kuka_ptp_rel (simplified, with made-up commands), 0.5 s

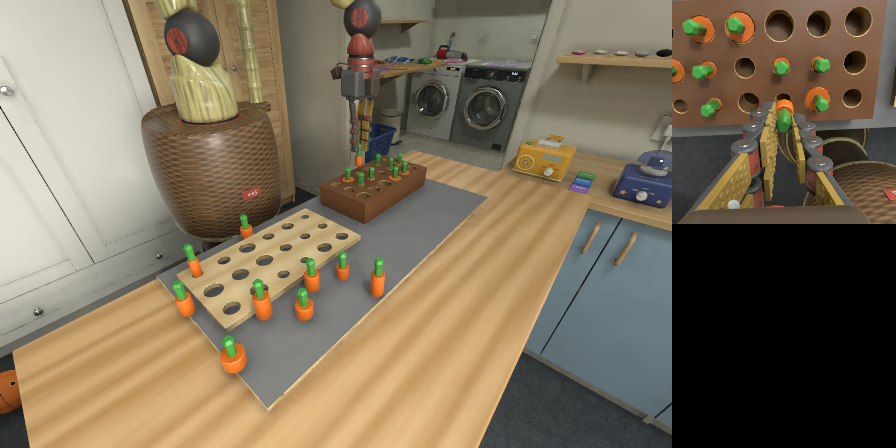R joints -32 -14 63 92 -1 39 30, 402 235 154, 0 -1 -100, 5 -100 1, 13. Torso joints 263. Camera 933 -354 419, -61 57 -55, 69 72 -2

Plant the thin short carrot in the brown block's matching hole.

PTP_REL {A1 -0.18, A2 0.26, A3 0.11, A4 -0.12, A5 -0.03, A6 -0.21, A7 0.21}
GRIP(0.0)
